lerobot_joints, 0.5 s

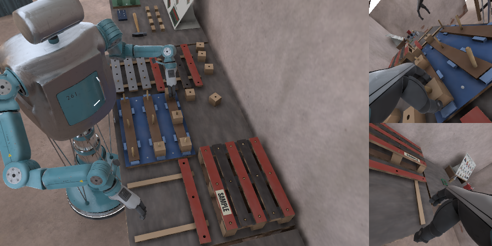R joints 52 28 -50 87 34 -71 32, 581 -160 149, 0 0 -100, 98 20 0, 82, tips 15 -2 125, 21 95 126, 4 95 126. L joints -30 21 49 114 72 -85 -64, 214 453 68, 0 0 -100, -81 58 0, 45, tips 15 -15 124, 21 -74 125, 4 -74 125. Torso joints 417. Base. Camera 988 -410 1245, -38 50 -78, 76 65 5
{"right_j1.pos": 52.0, "right_j2.pos": 27.8, "right_j3.pos": -49.7, "right_j4.pos": 87.1, "right_j5.pos": 33.6, "right_j6.pos": -70.8, "right_j7.pos": 31.6, "right_grip.pos": 85, "right_thumb_x.pos": 14.6, "right_thumb_y.pos": -2.2, "right_thumb_z.pos": 124.7, "right_index_x.pos": 21.0, "right_index_y.pos": 94.8, "right_index_z.pos": 125.7, "right_middle_x.pos": 3.5, "right_middle_y.pos": 94.8, "right_middle_z.pos": 125.5, "left_j1.pos": -30.0, "left_j2.pos": 21.5, "left_j3.pos": 49.2, "left_j4.pos": 114.0, "left_j5.pos": 72.4, "left_j6.pos": -85.3, "left_j7.pos": -63.8, "left_grip.pos": 47, "left_thumb_x.pos": 15.1, "left_thumb_y.pos": -14.6, "left_thumb_z.pos": 124.3, "left_index_x.pos": 21.2, "left_index_y.pos": -74.1, "left_index_z.pos": 125.4, "left_middle_x.pos": 4.3, "left_middle_y.pos": -74.4, "left_middle_z.pos": 125.4, "t1.pos": 417.0, "forward.pos": 0.0, "left.pos": 0.0, "turn_left.pos": 0.0}

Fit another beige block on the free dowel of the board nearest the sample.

{"right_j1.pos": 52.1, "right_j2.pos": 27.8, "right_j3.pos": -49.7, "right_j4.pos": 87.1, "right_j5.pos": 33.7, "right_j6.pos": -70.8, "right_j7.pos": 31.6, "right_grip.pos": 86, "right_thumb_x.pos": 14.7, "right_thumb_y.pos": -2.1, "right_thumb_z.pos": 124.7, "right_index_x.pos": 21.0, "right_index_y.pos": 95.0, "right_index_z.pos": 125.6, "right_middle_x.pos": 3.6, "right_middle_y.pos": 95.1, "right_middle_z.pos": 125.5, "left_j1.pos": -30.5, "left_j2.pos": 21.9, "left_j3.pos": 50.1, "left_j4.pos": 115.5, "left_j5.pos": 73.1, "left_j6.pos": -86.1, "left_j7.pos": -62.4, "left_grip.pos": 52, "left_thumb_x.pos": 15.1, "left_thumb_y.pos": -11.3, "left_thumb_z.pos": 124.5, "left_index_x.pos": 21.4, "left_index_y.pos": -77.2, "left_index_z.pos": 125.7, "left_middle_x.pos": 4.3, "left_middle_y.pos": -77.5, "left_middle_z.pos": 125.7, "t1.pos": 416.9, "forward.pos": -0.2, "left.pos": -0.1, "turn_left.pos": 0.0}
